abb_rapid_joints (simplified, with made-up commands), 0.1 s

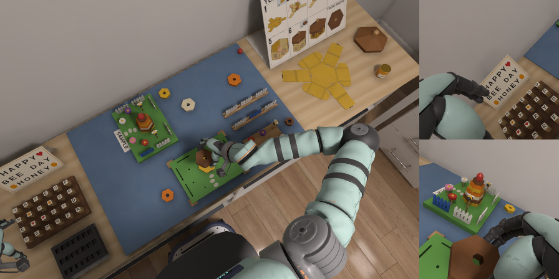R joints 40 75 -68 128 37 -50 108, 391 -195 147, 0 39 -92, 100 0 0, 55, tips 12 5 105, 20 72 105, 5 73 106. L joints 56 103 -56 128 88 -62 69, 417 353 321, 0 0 -100, -100 0 0, 81, tips 13 10 103, 18 -89 104, 3 -89 105. Torso joints 344. Base. Camera 161 -66 1098, 27 -17 -95, -53 -85 0
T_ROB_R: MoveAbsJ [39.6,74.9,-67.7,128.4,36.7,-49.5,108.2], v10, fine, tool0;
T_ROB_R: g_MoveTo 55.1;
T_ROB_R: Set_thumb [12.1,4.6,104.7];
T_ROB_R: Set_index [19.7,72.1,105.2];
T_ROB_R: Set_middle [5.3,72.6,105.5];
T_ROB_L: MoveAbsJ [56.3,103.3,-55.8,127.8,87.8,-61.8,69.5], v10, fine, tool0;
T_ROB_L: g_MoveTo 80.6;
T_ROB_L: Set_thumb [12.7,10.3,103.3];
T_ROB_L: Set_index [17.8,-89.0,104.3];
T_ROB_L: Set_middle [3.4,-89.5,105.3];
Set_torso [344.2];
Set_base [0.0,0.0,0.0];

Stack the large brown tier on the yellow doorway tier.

T_ROB_R: MoveAbsJ [38.3,75.2,-67.7,127.3,35.1,-47.7,107.5], v150, fine, tool0;
T_ROB_R: g_MoveTo 40.7;
T_ROB_R: Set_thumb [12.6,20.5,104.2];
T_ROB_R: Set_index [19.3,64.0,105.0];
T_ROB_R: Set_middle [5.1,65.3,104.8];
T_ROB_L: MoveAbsJ [56.3,103.2,-55.8,127.7,87.8,-61.9,69.4], v10, fine, tool0;
